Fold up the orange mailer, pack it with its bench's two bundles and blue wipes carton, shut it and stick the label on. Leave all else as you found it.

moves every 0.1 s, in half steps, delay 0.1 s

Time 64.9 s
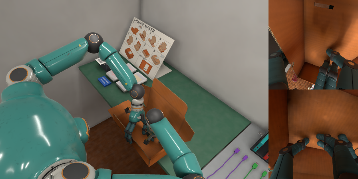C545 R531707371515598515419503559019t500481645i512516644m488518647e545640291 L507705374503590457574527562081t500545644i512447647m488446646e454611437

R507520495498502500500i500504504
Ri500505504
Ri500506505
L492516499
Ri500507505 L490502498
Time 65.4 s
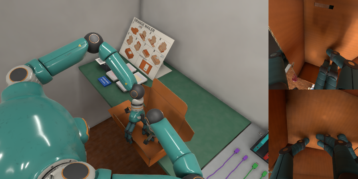C545 R531707371514598516419502559019t500481645i512515644m488518647e545640291 L507705374503590457574527562081t500545644i512447647m488446646e454611437

Ri500508506 L482490511494500499500t500506501i500499500
Ri500509506 L469484540491496478500t500506501i500498500m500499501
Ri500509506 L457482568490494462500t500508500i500495499m500495500
Ri500510506 L448486583490494452500t500512500i500490500m500491500
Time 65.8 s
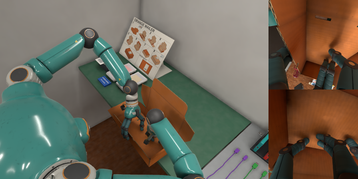C545 R531707371514598516419502559019t500481645i512515645m488518647e545640291 L503703378510589455575524562088t500552646i512447647m488447647e448609442

Ri500511506 L443494588486490451500t500507500i500495500m500495500
L443500590483486457500t500511500i500489500m500490500
Ri500512506 L453504590481480465500t500504500i500497500m500496500
Ri500513506 L470508586482472473500t500510500i500490500m500490500
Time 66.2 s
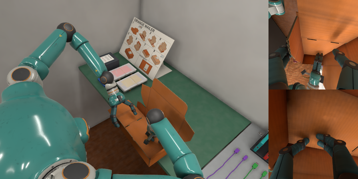C545 R531706371514598516419502559019t500481645i512515645m488518647e545640291 L490700399546572448573502568113t500565646i512436647m488436647e417612460

L489508581485472479500t500502500i500498500m500498500e391564513
Ri500514506 L525506571492478487500t500507500i500493500m500493500e449548504
Ri500515506 L552504553497492493500t500503500i500497500m500498501e500540500
Ri500516506 L555502521500518500500t500504500i500497500m500500501e533540499
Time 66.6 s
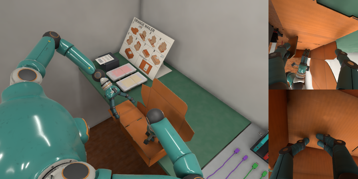C545 R531706371514598516419502559019t500481645i512515646m488518647e545640291 L491701416564560452560500580126t500572646i512428647m488424645e393626465

L543500495503536505500t500496500i500505500e549534498
Ri500516506 L523502483507530507500i500505500m500503501e545514497
Ri500517505 L509500483509516508500t500491500i500508500
L501502484509506508500t500497500i500504500
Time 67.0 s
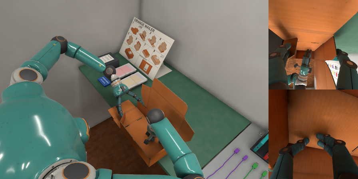C545 R531706371514598515419502559019t500481645i512516646m488518647e545640291 L498701415552563442575500566124t500569646i512432647m488425646e401632464

Ri500518505 L496502485509502508500t500494500i500508500
L496502485511502506500t500499500i500503500
Ri500518506 L499502484514504504500t500504500i500507500
Ri500519506 L501502480518504501500t500503500i500499500m500503501
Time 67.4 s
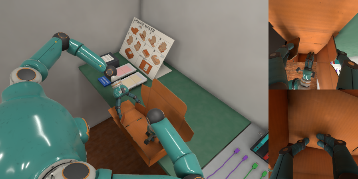C545 R531706371514598515419502559020t500481645i512516646m488518647e545640291 L497701412547570446577498564117t500566646i512439647m488425646e406627464

L504502476524506500500t500494501i500503500m500506502
L504502474527508498500t500486503i500506501m500509503
Ri500520506 L509502471525506498500t500484503i500509501m500511504
L522502463516504499500t500489502m500510503
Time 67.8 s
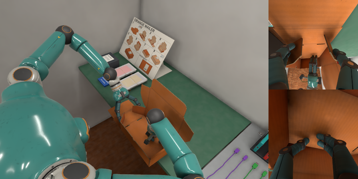C545 R531706371514598515419503559020t500481645i512516646m488518647e545640291 L497701407546578457580486559108t500561647i512444648m488429647e413616462

Ri500521506 L536502455t500495500m500509502
L538502455t500497499i500503500m500508501
Ri500522506 L535502459t500495499i500503500m500507500e546498481
Ri500522506 L527500468t500493499i500503500m500505499e535500485
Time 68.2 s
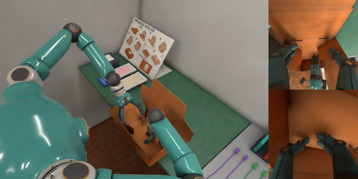C545 R531706371514598515419503559020t500481645i512516646m488518647e545640291 L502701399545580460581483556092t500553648i512449648m488440650e425610457

Ri500522506 L523500473i500501500m500504499e526504490
L518502477t500502500i500497500m500499499e522508491
Ri500522506 L515500480t500512499i500491499m500494498e518504491
L510502489t500516499i500487499m500492498
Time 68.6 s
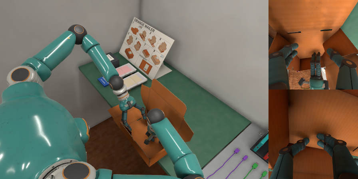C545 R531706370514598515419503559020t500481645i512517646m488518647e545640291 L507701392545580460580482557083t500548647i512450648m488446649e432611454

Ri500523506 L507504497t500515498m500492498
Lt500512498i500494499m500494498
L502502500t500509498m500494498
Lt500506498m500494498
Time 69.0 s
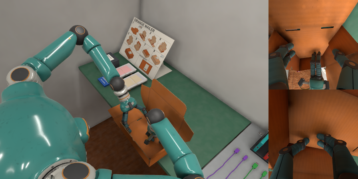C545 R531706370514598515419503559020t500481645i512517646m488518647e545640291 L508701391545580460580482557107t500564646i512438647m488441647e434611453

Ri500524506 Lt500504498m500494498
Lt500503498m500494498
L499502506t500504499i500498500m500491498
L487502520
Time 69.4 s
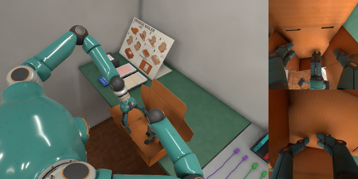C545 R531706370514598515419502559020t500481645i512517646m488518647e545640291 L507701391545580460580483557109t500565645i512438647m488440647e434611453

L472502538500502500500i500498500m500490498
Ri500524506 L459502556t500504500m500491498
Ri500525506 L453500567498502500500t500497501i500503500m500500499
L455498568494502497500t500491502i500504501m500505501
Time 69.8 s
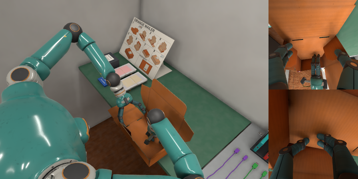C545 R531706370514598515419502559020t500481645i512518646m488518647e545640291 L500701401545580460581482556118t500569644i512436647m488432646e426610457

L462494559489504492500t500484503i500508502m500512503
L470492550485504490500t500483502i500510502m500513503
L477492541485504490500t500501499i500502499m500504499
L488496524491504492500t500506498i500500498
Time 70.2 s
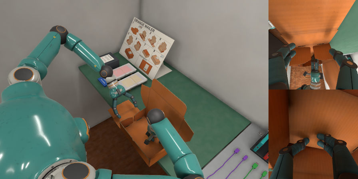C545 R531706370514598515419503559020t500481645i512518646m488518647e545640291 L492699412549573452581483556091t500552647i512445648m488444648e406617463

Ri500526506 Lt500505498i500499498m500499498
Lt500501500m500501500
Lt500492501i500506501m500507501
Lt500499500i500499500m500501500
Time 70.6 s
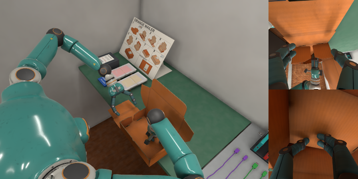C545 R532706370514598515419503559020t500481645i512518646m488518647e545639291 L491699414550571450581482555097t500558646i512444646m488444647e400621464

Li500499500m500499500
hold
L504502503t500501500
hold
hold
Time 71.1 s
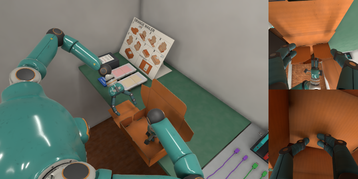C545 R532706370514598515419503559020t500481645i512518646m488518647e545639291 L491699414550571450581482555096t500557646i512445647m488445647e400621464

Ri500526505
hold
L497498506505508493500t500494500i500505500m500504500
L486488512518522479500
L477482517525532468500t500495500i500501500m500499500
L477480517526536464500t500494500i500504500m500504500
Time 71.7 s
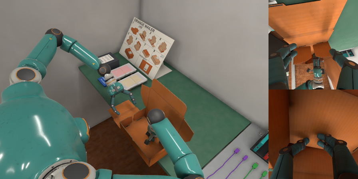C545 R532706370514598515419503559021t500481645i512518646m488518647e545639291 L490698415550570450583477551091t500554646i512447647m488446647e397622465

L477480517526536464500t500501500m500503500
L477482519526534464500t500493500i500512500m500511500
L473486518526536462500t500492500i500512500m500511500
L469490517529538460500t500491500i500512500m500511500
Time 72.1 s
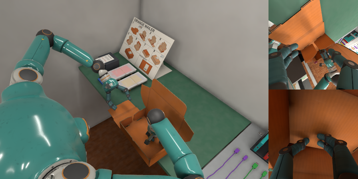C545 R532706370514598515419503559021t500481645i512518646m488518647e545639291 L484693419556565449580443516081t500550646i512453647m488451647e385624464

L460498520531540460500t500494500i500512500m500512500
L450510520531542458500t500495500i500510500m500512500
L442524521531544456500t500491500i500512500m500512500
Ri500525506 L436536522531542456500t500488500i500505500m500506500
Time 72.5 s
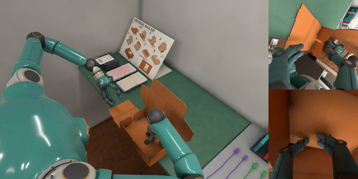C545 R532706370514598515419503559021t500481645i512518646m488518647e545639291 L475692423560559445558421479057t500540646i512468647m488466647e372626462

L436546522531540460500t500488500i500505500m500506500e458514485
L457560513521528473500t500498500i500502500m500502500e481528493
L481570503511516484500t500493498i500509498m500509498
L504564488t500496500i500503500m500503500
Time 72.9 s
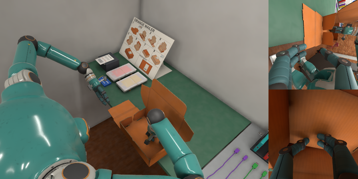C545 R532706370514598515419503559020t500481645i512518646m488518647e545640291 L462700426560554441528417452038t500528646i512474647m488473647e363631459

L518548479t500490498i500505499m500506499
L528526464t500499501i500498501m500499501
L533502457
L529474468
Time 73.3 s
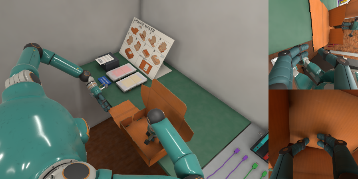C545 R532706370514598515419503559020t500481645i512518646m488518647e545640291 L464712421559553439521417449026t500522645i512479646m488479646e366641459

L523454485
L519440495500502502500t500501500m500499500
L525430498495504503500t500503500i500497500m500497500
L539420494489508504500e529470511
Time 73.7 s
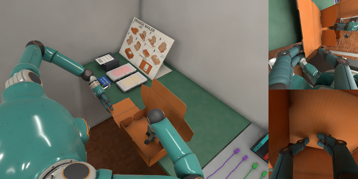C545 R532706370514598515419503559020t500481645i512518646m488518647e545640291 L469704416559553439521417449030t500524646i512476647m488477647e370636461

L553416486481512503500t500504500i500497500m500496500
L561422475475510494500i500498499
L562432466470506485500t500503500i500498499m500497500
L561448459471504481500m500498499
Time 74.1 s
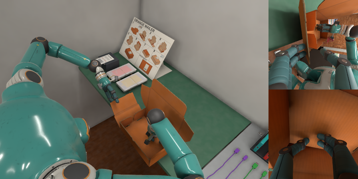C545 R532706370514598515419503559020t500481645i512518646m488518647e545640291 L480684413554544429518411458039t500528646i512471647m488473647e378634463

L560462457473504481500
L558476455475502482500
L549494459476502484500i500502500
L528524478485500490500
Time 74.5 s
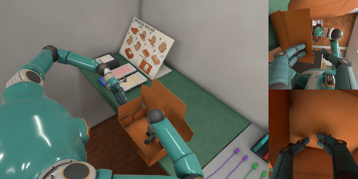C545 R532706370514598515419503559020t500481645i512518646m488518647e545640291 L492674402557521420505403478043t500530646i512470646m488471646e387648462

L509550497m500501500e506536487
L501562506504498503500
L499562504513498510500
L503556496525498520500
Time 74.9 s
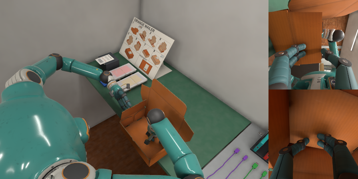C545 R532706370514598515419503559020t500481645i512518646m488518647e545639291 L496683400557515419501402482041t500530646i512472646m488471646e391657460

L503554494534498526500t500493498
L500542498523498518500t500477496i500504499m500505499
L498528500511500508500t500461494i500510498m500512497
L498524502t500451491i500514497m500516496
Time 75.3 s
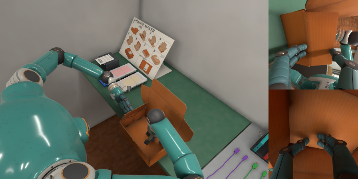C545 R532706370514598515419503559020t500481645i512518646m488518647e545639291 L496689399556534425513406467064t500555646i512475645m488472646e395648462

Li500513497
L498522502
L498514502502502500500
L498504500500502500500t500452491i500505499m500508498
